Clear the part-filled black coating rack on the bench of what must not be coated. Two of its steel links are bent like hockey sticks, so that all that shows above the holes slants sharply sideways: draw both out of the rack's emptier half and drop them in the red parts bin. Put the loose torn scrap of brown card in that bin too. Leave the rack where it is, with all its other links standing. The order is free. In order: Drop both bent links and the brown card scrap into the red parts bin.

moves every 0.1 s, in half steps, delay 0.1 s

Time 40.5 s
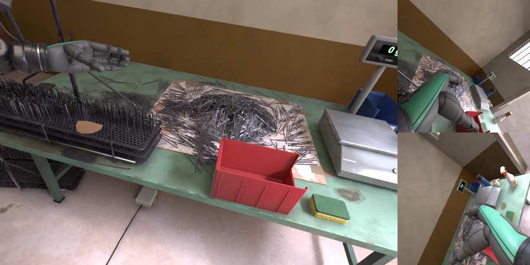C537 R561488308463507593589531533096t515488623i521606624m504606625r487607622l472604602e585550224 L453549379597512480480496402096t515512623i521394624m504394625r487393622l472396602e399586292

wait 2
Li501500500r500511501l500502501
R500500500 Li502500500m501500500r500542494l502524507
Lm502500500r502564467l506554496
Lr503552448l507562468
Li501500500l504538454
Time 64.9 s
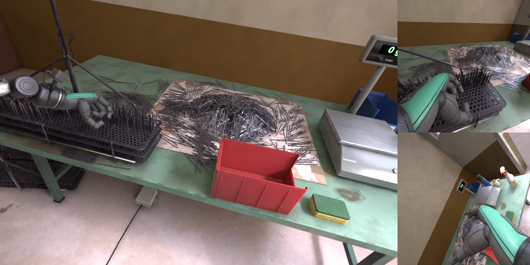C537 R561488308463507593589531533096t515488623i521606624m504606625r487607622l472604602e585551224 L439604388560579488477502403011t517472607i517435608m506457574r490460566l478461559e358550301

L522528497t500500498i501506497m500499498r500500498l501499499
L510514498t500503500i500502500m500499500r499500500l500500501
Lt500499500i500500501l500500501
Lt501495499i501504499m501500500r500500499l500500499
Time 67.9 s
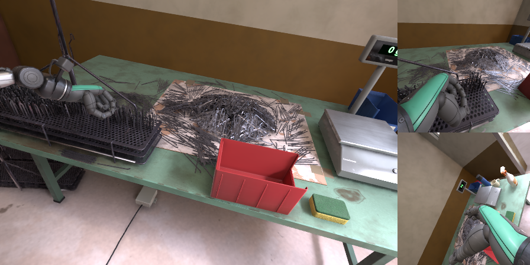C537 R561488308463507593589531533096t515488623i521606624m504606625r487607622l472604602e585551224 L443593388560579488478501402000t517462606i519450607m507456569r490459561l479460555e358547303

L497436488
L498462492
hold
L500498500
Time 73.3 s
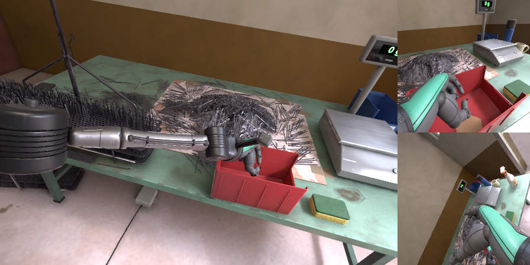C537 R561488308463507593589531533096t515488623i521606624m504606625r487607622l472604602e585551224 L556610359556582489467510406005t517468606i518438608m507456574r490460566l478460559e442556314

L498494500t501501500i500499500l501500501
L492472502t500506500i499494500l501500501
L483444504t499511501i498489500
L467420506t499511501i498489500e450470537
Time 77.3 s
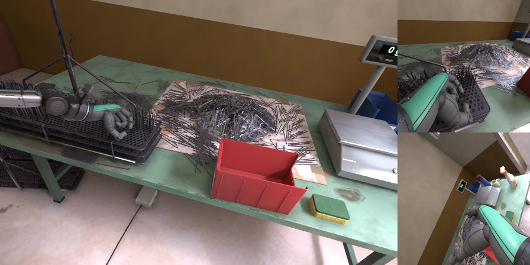C537 R561488308463507593589531533096t515488623i521606624m504606625r487607622l472604602e585551224 L456609385560579489479502402013t517474607i517436608m506456574r489460566l479461560e365544310

L500498500t500498499i500503499l500499500
Lt501494497i502508496m500500498r500500498l500499498
Lt500497500i500502500m500500501r499500500l500499500
Lt500497501i500504501m500500501r500500501
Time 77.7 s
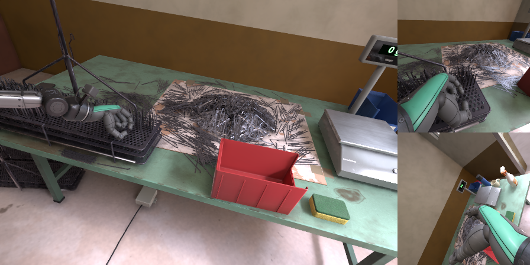C537 R561488308463507593589531533096t515488623i521606624m504606625r487607622l472604602e585551224 L456609385560579489479502402007t517470606i518438607m506457573r490460566l478461559e365544310

Lt500498502i500503502r500500501l501500501
Lt500497500
Lt500497500i501505500
Lt500497500i500505500
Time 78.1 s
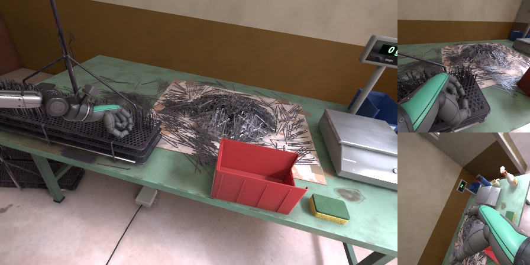C537 R561488308463507593589531533096t515488623i521606624m504606625r487607622l472604602e585551224 L456609385560579489479502402001t518466607i519443608m506457574r490460566l479460560e365544310

Lt500497500i500505500
Lt500497500
Lt500497500
Lt500496500
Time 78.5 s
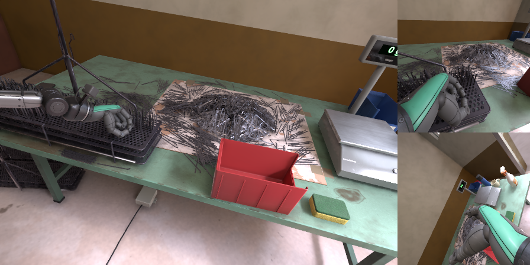C537 R561488308463507593589531533096t515488623i521606624m504606625r487607622l472604602e585551224 L456609385560579489479502402000t518463607i519447609m506457574r490460566l479460560e365544310

Lt500499499i500502498
Lt500499498i501504497m500500498r500500498l500500498
Lm500500497r500500497
L500498500t501498499i501504499m500500497r500500497l500500497
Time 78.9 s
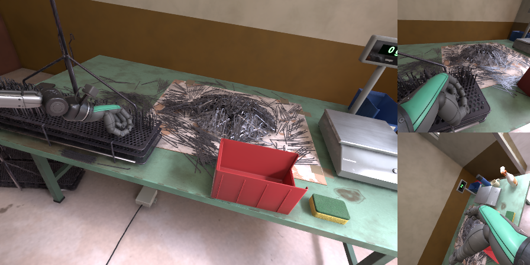C537 R561488308463507593589531533096t515488623i521606624m504606625r487607622l472604602e585551224 L456609385560579489479502402000t517461606i519448607m506457573r490460565l479460559e365544310

L500484500i500502499m500500497r500500497
L500466500l500500498
L500446500i500502499m500499498r500499498
L500434498
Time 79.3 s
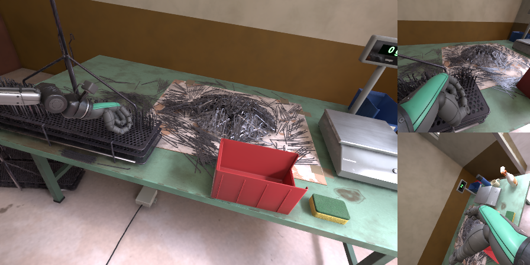C537 R561488308463507593589531533096t515488623i521606624m504606625r487607622l472604602e585551224 L456605385560579489479502402000t518462606i519449607m506457570r490460562l479460556e364542310

L499424496
L499420494
L498422492
L499432488e486472493
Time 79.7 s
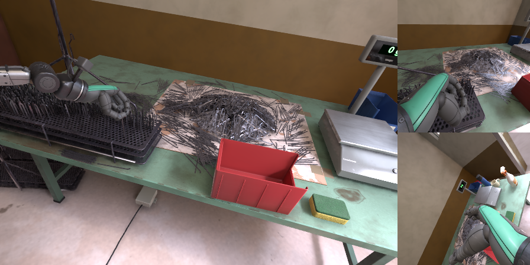C537 R561488308463507593589531533096t515488623i521606624m504606625r487607622l472604602e585551224 L455590385560579489480502402000t518462606i519449608m506456569r490459561l478460556e361538309

L498454492
L499480496
hold
hold
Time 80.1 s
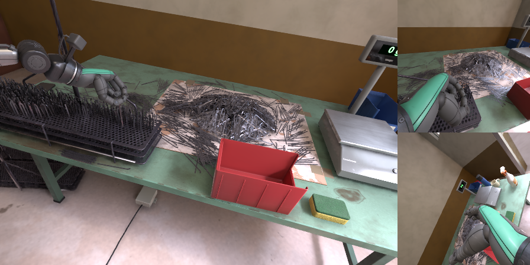C537 R561488308463507593589531533096t515488623i521606624m504606625r487607622l472604602e585551224 L455581383560579489480502402000t518462606i519449608m506456569r490459561l478460556e359534308

L531496492500502500500
L562494484502504500500
L591490477
L605490475504502501500
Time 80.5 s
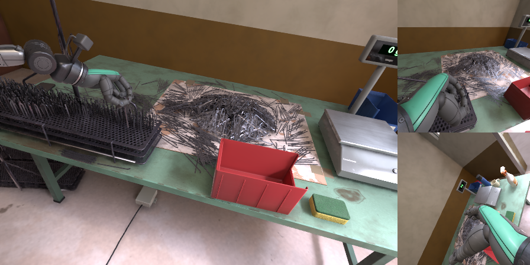C537 R561488308463507593589531533096t515488623i521606624m504606625r487607622l472604602e585551224 L461580382560579489478502402000t518462606i519449608m506456569r490459561l478460556e361535310

L613492474504504501500e563510544
L612494472502504501500
L612494472502504501500
L613496474504504501500
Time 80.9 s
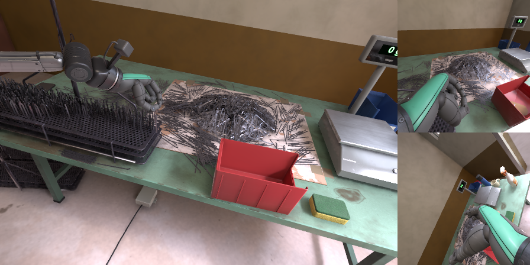C537 R561488308463507593589531533096t515488623i521606624m504606625r487607622l472604602e585550224 L484578376559580489476504403000t518462606i519449608m506456569r490459561l478460556e374537319

L613496474e586512532
L611496472502502501500e589508527
L612496472504504501500e594506522
L612496472504504501500e599506514
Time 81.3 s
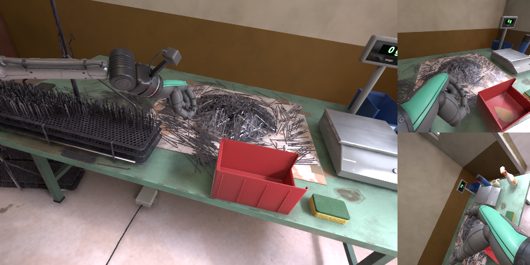C537 R561488308463507593589531533096t515488623i521606624m504606625r487607622l472604602e585550224 L508578371558581489473506404000t518462606i519449608m506456569r490459561l478460556e392540325

L611496474504504501500e601504509
L611496474e604502503
L611502472502502501500e606502494
L607508473504502501500e603502484
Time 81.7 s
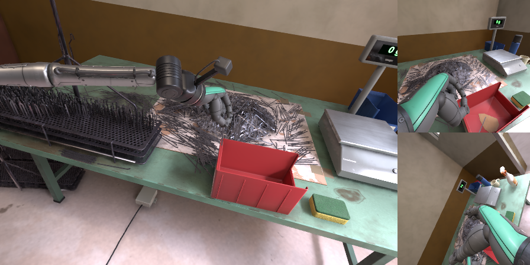C537 R561488308463507593589531533096t515488623i521606624m504606625r487607622l472604602e585551224 L531577365557581489470508405000t518462606i519449608m506456569r490459561l478460556e413541328

L594532478504502499500e593510476
L576556483502502500500
L549578490
L526590496502500500500
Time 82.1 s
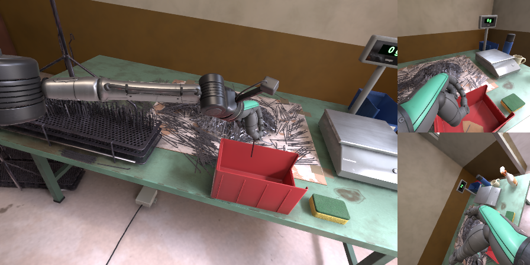C537 R561488308463507593589531533096t515488623i521606624m504606625r487607622l472604602e585550224 L552583360556582489468509406000t518462606i519449608m506456569r490459561l478460556e433542323

L510594499
L506588499
L504574499e519526479
L504558499
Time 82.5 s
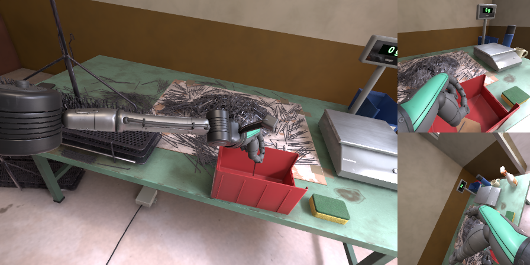C537 R561488308463507593589531533096t515488623i521606624m504606625r487607622l472604602e585551224 L556602359556582489468510406000t518462606i519449608m506456569r490459561l478460556e440551317

L502532500
hold
hold
hold
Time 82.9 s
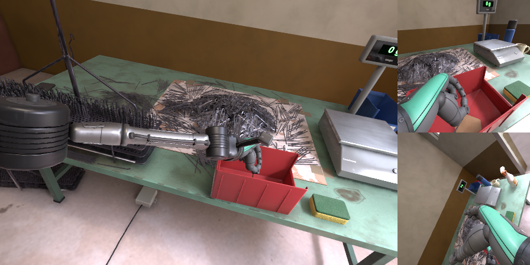C537 R561488308463507593589531533096t515488623i521606624m504606625r487607622l472604602e585551224 L556610359556582490468510406000t518462606i519449608m506456569r490459561l478460556e443554314

hold
hold
Lt500499499i500501499
Lt500499500i500501500
Lt500501500i500499500
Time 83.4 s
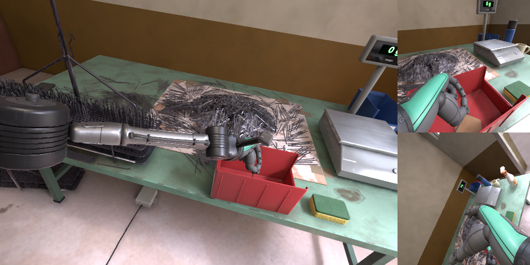C537 R561488308463507593589531533096t515488623i521606624m504606625r487607622l472604602e585551224 L556610359556582490468510406000t518462606i519449608m506456569r490459561l478460556e443554315

Lt500502500i500498500
Lt500503500i500497500
Lt500503500i499497500
Lt500507501i499491500m500500502r500500502l500500502
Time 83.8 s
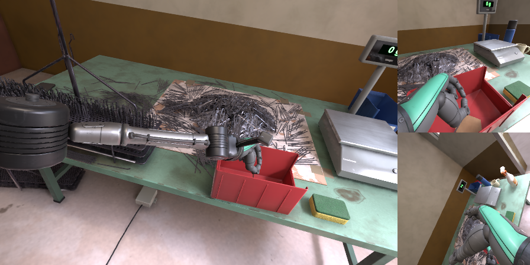C537 R561488308463507593589531533096t515488623i521606624m504606625r487607622l472604602e585551224 L556610359556582490468510406000t518465606i519446608m506456569r490459561l478460556e443554315

Lt500504501
Lt500502500m500500502l501501502
Lm500500502r500500502l500500502
Lm500500502r500500502
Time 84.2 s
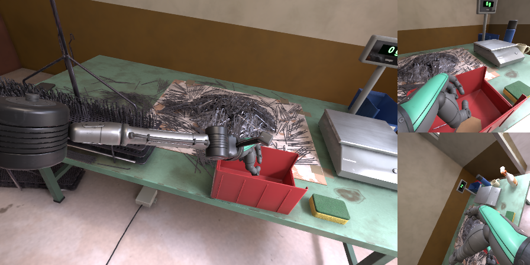C537 R561488308463507593589531533096t515488623i521606624m504606625r487607622l472604602e585551224 L556610359556582490468510406006t518468607i518438608m506456571r490459563l479461558e443554315

Lm500500502r500500502l500500502
Lm500500502
hold
hold
L492476500t500505500i499495500m500500501r500500501
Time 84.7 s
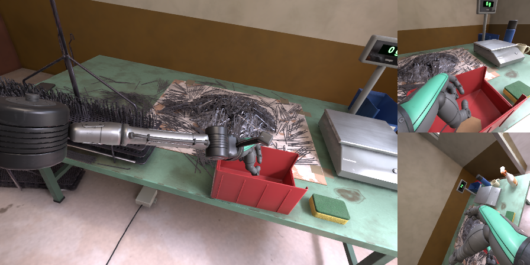C537 R561488308463507593589531533096t515488623i521606624m504606625r487607622l472604602e585551224 L556610359556582490468510406006t518468607i518438608m506456574r490459565l478461560e443554315

L482450502t499511500i498489500
L472426505t497514501i498485499
L466416503502500501500t497515507i498483508e449466536
L453414504508498500500t498515513i499483516e439464536
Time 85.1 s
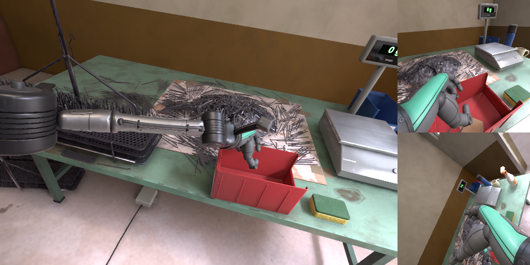C537 R561488308463507593589531534096t515488623i521606624m504606625r487607622l472604602e585551224 L551596360556582491469511406027t515482609i516423610m506456574r490459566l478461560e434549321

L439424505513496501500t500514515
L427434506517496502500i500495507
L421444506521494503500
L423452505521494503500
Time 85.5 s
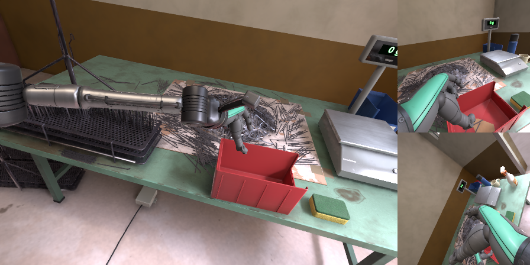C537 R561488308463507592589531534096t515488623i521606624m504606625r487607622l472604602e585551224 L539583361556583501471520406047t515496623i515411624m506456574r490459566l478461560e422545325

L431458505519494501500e436482510
L446466505517496502500e448484507
L458474504513496501500e461490502
L476486502506498500500
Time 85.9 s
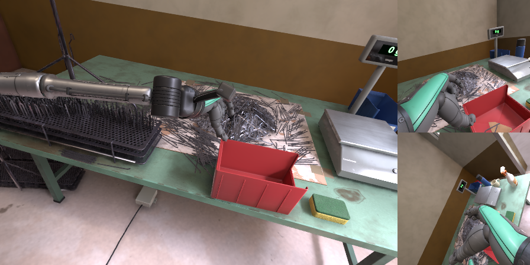C537 R561488308463507593589531533096t515488623i521606624m504606625r487607622l472604602e585551224 L526575363555583514475533409047t515496624i515411624m506456574r490459566l478461560e409543327

hold
hold
hold
hold
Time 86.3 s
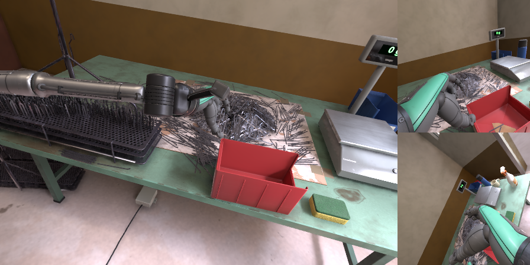C537 R561488308463507593589531533096t515488623i521606624m504606625r487607622l472604602e585551224 L524574363554582516475534409047t515496624i515411624m506456574r490459566l478461560e406542327

hold
hold
hold
hold
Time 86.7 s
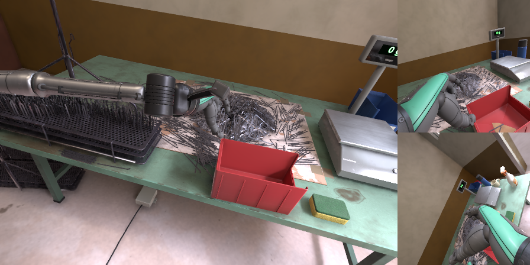C537 R561488308463507593589531533096t515488623i521606624m504606625r487607622l472604602e585551224 L524574363554582516475534409047t515496624i515411624m506456574r490459566l478461560e406542327

hold
hold
hold
hold
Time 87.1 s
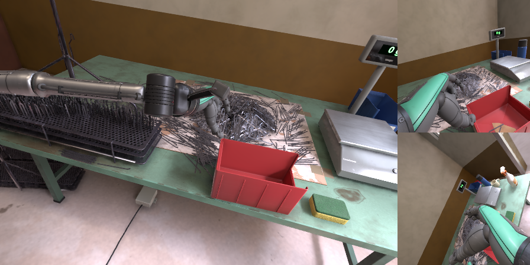C537 R561488308463507593589531533096t515488623i521606624m504606625r487607622l472604602e585551224 L524574363554582516475534409047t515496624i515411624m506456574r490459566l478461560e406542327

done
